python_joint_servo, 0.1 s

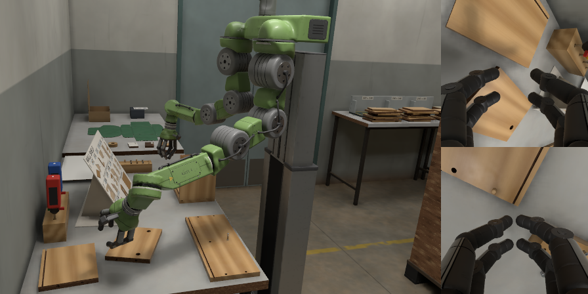R joints 62 -14 64 41 43 -108 -57, 313 -559 82, 14 3 -99, 86 50 14, 3, tips 18 -10 147, 18 10 147, -18 10 147, -18 -9 146. L joints 26 0 60 21 66 -90 116, 594 275 107, 39 -49 -78, 41 -66 62, 39, tips 19 28 146, 18 -28 146, -18 -28 146, -18 28 147. Torso joints 779. Base. Camera 584 1373 704, -27 -92 -28, -96 27 6
right.servo_j([1.083, -0.236, 1.118, 0.707, 0.742, -1.886, -1.002])
right.gripper.move(0.003)
right.move_thumb(0.018, -0.010, 0.147)
right.move_index(0.018, 0.010, 0.147)
right.move_middle(-0.018, 0.010, 0.147)
right.move_ring(-0.018, -0.009, 0.146)
left.servo_j([0.451, 0.001, 1.055, 0.364, 1.145, -1.565, 2.021])
left.gripper.move(0.039)
left.move_thumb(0.019, 0.028, 0.146)
left.move_index(0.018, -0.028, 0.146)
left.move_middle(-0.018, -0.028, 0.146)
left.move_ring(-0.018, 0.028, 0.147)
torso.move(0.779)
base.move(0.000, 0.000, 0.000)

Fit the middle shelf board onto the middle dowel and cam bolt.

right.servo_j([1.011, -0.255, 1.146, 0.686, 0.812, -1.938, -0.992])
right.move_thumb(0.018, -0.009, 0.147)
left.servo_j([0.472, 0.011, 0.992, 0.357, 1.178, -1.496, 1.978])
left.gripper.move(0.040)
left.move_index(0.018, -0.028, 0.147)
